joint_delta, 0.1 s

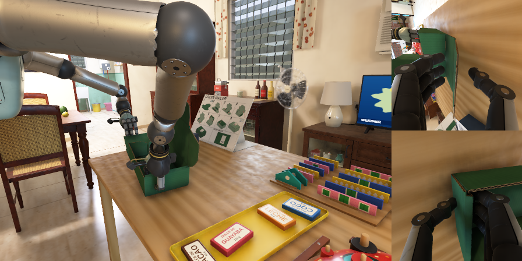R joints 81 44 -116 113 -36 -10 68, 438 -87 42, 7 43 -90, 13 89 43, 4, tips 0 -7 144, 23 14 145, 0 14 145, -23 14 145. L joints 76 57 -104 67 -60 59 3, 502 311 117, -14 -82 -56, 10 55 -83, 40, tips 0 29 145, 23 -28 147, 0 -28 147, -23 -28 147. Torso joints 776. Base. Camera 151 -751 411, 55 80 -25, 82 -58 -4

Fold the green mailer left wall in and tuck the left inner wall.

R497498498497502500498496t500514493i500489496m500489496r500490496 L475506515544559468556499t500500500i500500500m500500500r500500500 B500500500
